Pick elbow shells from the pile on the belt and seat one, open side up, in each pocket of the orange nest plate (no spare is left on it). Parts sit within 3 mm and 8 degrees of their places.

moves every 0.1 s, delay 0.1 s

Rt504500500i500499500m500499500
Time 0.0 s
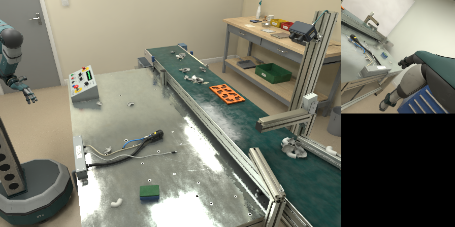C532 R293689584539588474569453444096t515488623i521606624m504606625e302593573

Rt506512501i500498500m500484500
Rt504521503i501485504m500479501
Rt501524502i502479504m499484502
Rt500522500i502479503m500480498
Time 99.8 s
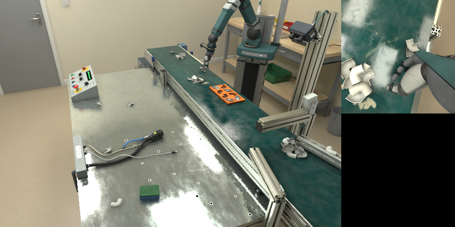C532 R569703743486576436499564576003t518524625i521544618m505540564e629574774

R477498564500515500500
R477498563500515500500
R477497563500514501500
R477497564500513501500
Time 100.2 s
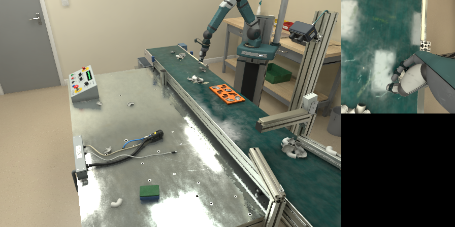C532 R559702768472576441515564575003t518524625i521544618m505540564e626574784

R477497564500513500500
R477498564500513500500
R477498563500512501500
R477498563500511501500
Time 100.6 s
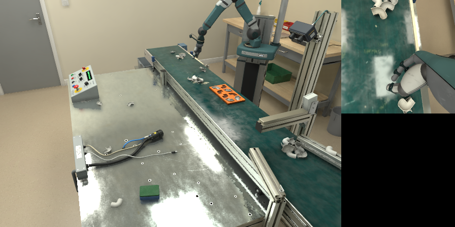C532 R549700794462576447528564572003t518524625i521544618m505540564e623576794

R477497563500511501500
R477497562500510501500
R478498559500509500500
R483498547500507500500
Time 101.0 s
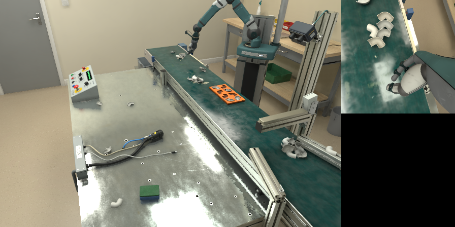C532 R539699819454576454538564567003t518524625i521544618m505540564e618581805

R488499533500505501500
R494499517
hold
hold
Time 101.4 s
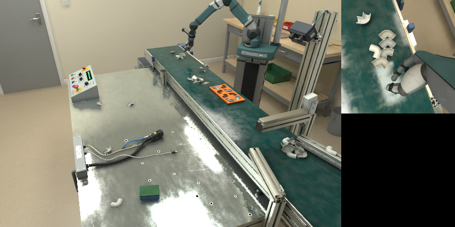C532 R534699834450576458543564564003t518524625i521544618m505540564e615585811

R500500500500500500500
hold
R501500502
R502502510
R504504521
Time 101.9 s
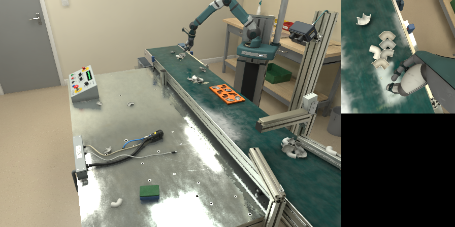C532 R534699834450576458543563564003t518524625i521544618m505540564e615586811

R508507538501501499500
R511509552501501498500
R512510560
R512511559501501498500
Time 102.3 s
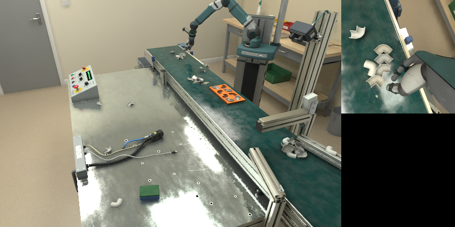C532 R537702851452577459545562564003t518524625i521544618m505540564e614589818

R510509547
R507506532
R504502516
R502501506500500500500
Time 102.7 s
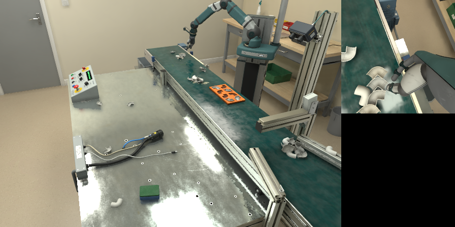C532 R540705869453578460546561564003t518524625i521544618m505540564e614595828

hold
hold
R496505504499500498500
R491510510497500496500
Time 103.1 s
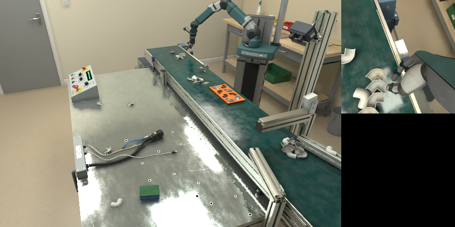C532 R540705869453578460546561564003t518524625i521544618m505540564e614595829

R486516515496501494500
R485519516495501493500
R490519511497501495500
R495518506
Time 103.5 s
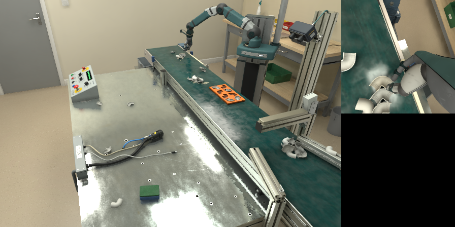C532 R535712875460580455552560560003t518524625i521544618m505540564e609607834

R498515501500500500500
R499512499
R499508498
R498504499500500500500
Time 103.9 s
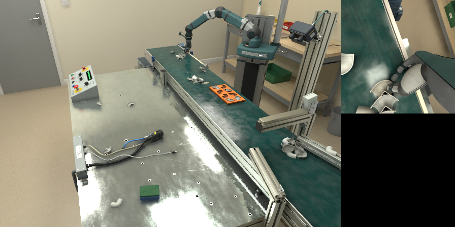C532 R534718875460580455553560560003t518524625i521544618m505540564e606614836

R499502499
hold
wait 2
Rt500502501
Rt501505500
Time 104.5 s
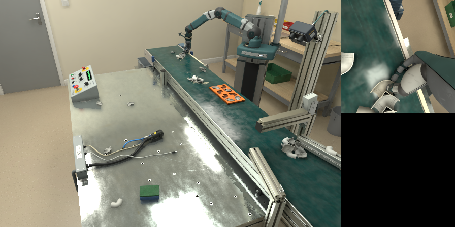C532 R534719875460580455553560560003t518524625i521544618m505540564e606615836

Rt501506500
Rt501508499
Rt501507499
Rt501507499
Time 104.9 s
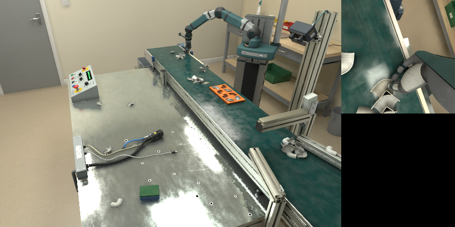C532 R534719875460580455553560560000t519530625i521544618m505540564e606615836

Rt501508499
Rt502507499
Ri500501500
hold
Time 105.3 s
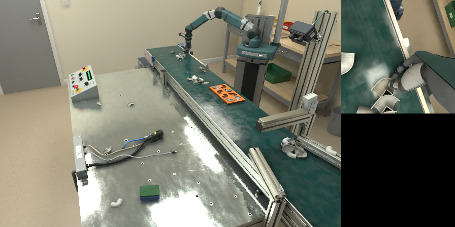C532 R534719875460580455553560560000t520533625i522545619m505540564e606615836

hold
R500497500
R500492500
R500482500t502504499
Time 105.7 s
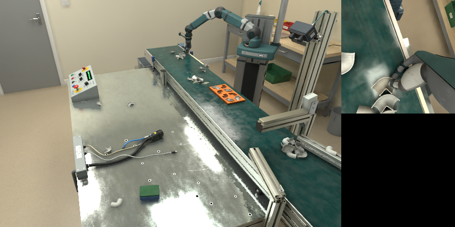C532 R534718875460580455553560560000t520534625i522547619m505540564e606614836

R501474499500499500500t503503499
R502469494500496500500i500500499
R504470489500492500500t503503499i500501500
R505478485500490499500
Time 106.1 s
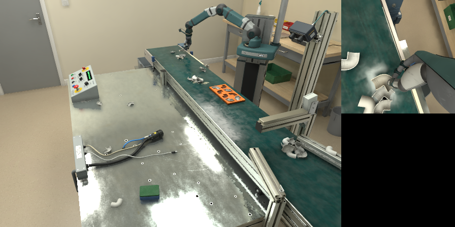C532 R535707874461580454550560562000t522535625i522547619m505540564e608608834

R505487485500490499500t500502500
R503494490500493499500
hold
hold
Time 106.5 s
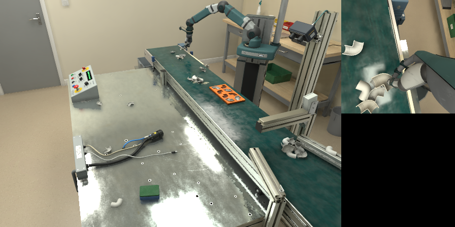C532 R537702868468580449543560567000t523535625i522548619m505540564e610602831

R500500500500500500500
R500500499
R502500494500496500500
R505500487500490500500
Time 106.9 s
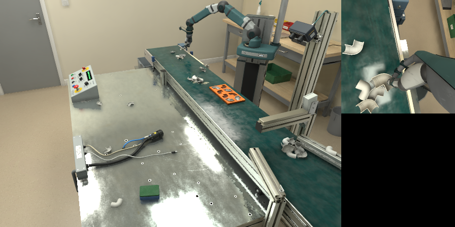C532 R537703868468580449543560567000t523535625i522548619m505540564e610602831

R508500476500482500500
R510500467500476501500
R510500462501473501500
R511500460500471501500
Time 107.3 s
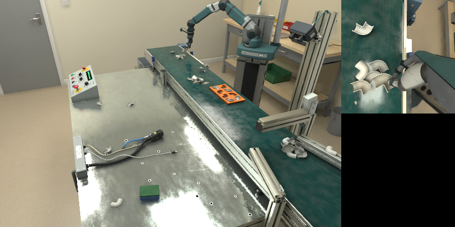C532 R541703857482580443523560577000t523535625i522548619m505540564e611597827

R511500460500470500500
R511500460500470500500
R510500459500470500500
R510500458501469500500
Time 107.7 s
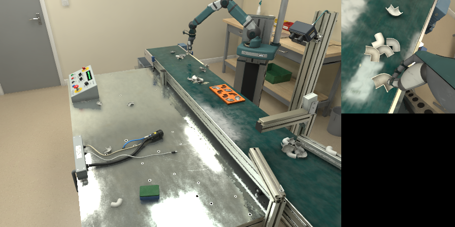C532 R546703841507580441488560580000t523535625i522548619m505540564e613591819

R510500458501469500500
R510500458501468500500
R510500457501467500500
R510500456501467500500
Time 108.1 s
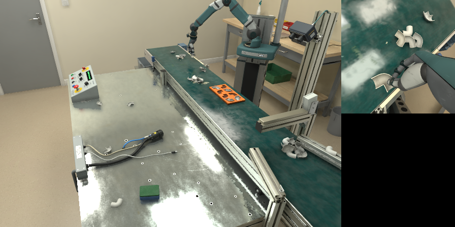C532 R552703824532581451453559566000t523535625i522548619m505540564e614586811

R511500455501467500500
R511500455501466500500
R511500454501465500500
R512500453501465500500
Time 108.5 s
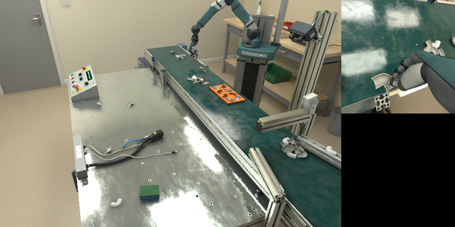C532 R557703806551582473427557537000t523535625i522548619m505540564e616582802

R512500453501465501500
R513500453501464501500
R514500452501463500500
R514500451501462500500
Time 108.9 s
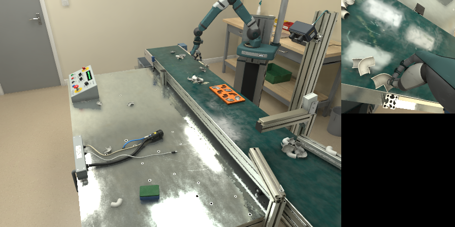C532 R563703788556583502417556497000t523535625i522548619m505540564e618580792

R515500451501462501500
R516500452501462501500
R517500452501462501500
R518500451501462501500
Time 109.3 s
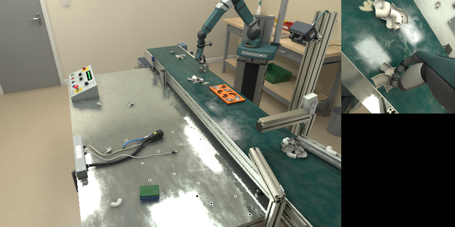C532 R569703769545583533431556454000t523535625i522548619m505540564e621578782

R519500452501462501500
R520500453501461501500
R520501453501461501500
R521501454501462501500
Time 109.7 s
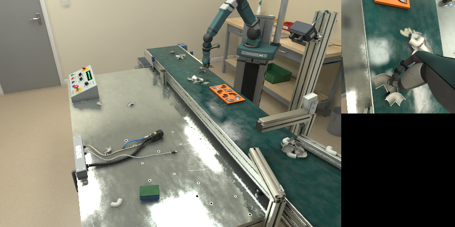C532 R576703751519583553464556425000t523535625i522548619m505540564e625577771

R521501454501462501500
R522500455501462501500
R522500456501462501500
R522500458501463502500
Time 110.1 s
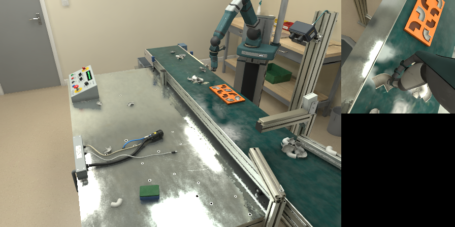C532 R583703732487582556508557418000t523535625i522548619m505540564e630577762

R522501459501464502500
R522501459501464502500
R521501460501464502500
R521500460501465502500
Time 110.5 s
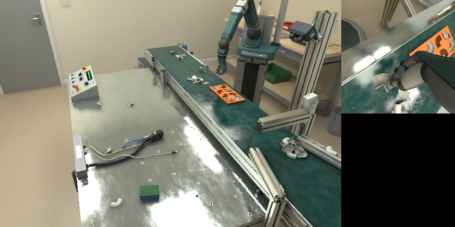C532 R591704715458580542546559434000t523535625i522548619m505540564e636578754

R521500461500466502500
R520501462500466502500
R519501462500467502500
R518501463501468502500
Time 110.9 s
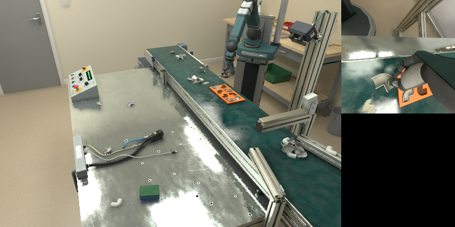C532 R599704698441578517570561464000t523535625i522548619m505540564e641579747

R518501463500468502500
R518501463500468503500
R517500463500469503500
R516500463500470503500
